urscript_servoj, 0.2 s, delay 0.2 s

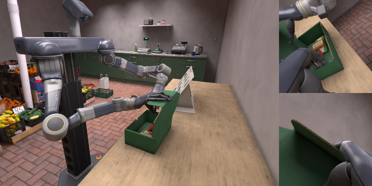R joints 31 48 -95 96 -57 -59 97, 597 -13 191, 90 13 -41, 41 6 91, 96, tips 15 -10 123, 21 108 123, 4 105 125, -12 106 122, -28 103 103. L joints 52 66 -75 86 97 -82 -54, 469 163 101, -4 -2 -100, -9 100 -1, 75, tips 15 -2 125, 21 -92 126, 4 -92 126, -13 -92 122, -28 -94 107. Torso joints 560. Base. Camera 807 -645 503, -45 83 -34, 88 48 1
servoj([0.5466, 0.8312, -1.6635, 1.6757, -0.9980, -1.0376, 1.6972]) # right
rq_move(0) # right
set_thumb([0.015, -0.010, 0.123]) # right
set_index([0.021, 0.108, 0.123]) # right
set_middle([0.004, 0.105, 0.125]) # right
set_ring([-0.012, 0.106, 0.122]) # right
set_little([-0.028, 0.103, 0.103]) # right
servoj([0.9019, 1.1592, -1.3117, 1.5010, 1.6949, -1.4282, -0.9490]) # left
rq_move(57) # left
set_thumb([0.015, -0.002, 0.125]) # left
set_index([0.021, -0.092, 0.126]) # left
set_middle([0.004, -0.092, 0.126]) # left
set_ring([-0.013, -0.092, 0.122]) # left
set_little([-0.028, -0.094, 0.107]) # left
set_torso([0.560])
set_base([0.000, 0.000, 0.0000])

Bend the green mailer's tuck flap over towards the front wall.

servoj([0.6088, 0.9801, -1.5479, 1.8908, -0.4147, -1.0707, 1.3267]) # right
set_thumb([0.015, -0.011, 0.124]) # right
set_index([0.021, 0.099, 0.126]) # right
set_middle([0.004, 0.104, 0.125]) # right
set_ring([-0.012, 0.105, 0.122]) # right
set_little([-0.028, 0.104, 0.103]) # right
servoj([0.8954, 1.1623, -1.3185, 1.4957, 1.6875, -1.4306, -0.9423]) # left
rq_move(55) # left
set_middle([0.004, -0.093, 0.127]) # left
set_ring([-0.013, -0.093, 0.122]) # left
set_little([-0.028, -0.094, 0.108]) # left
set_torso([0.559])
set_base([0.000, 0.000, -0.0003])
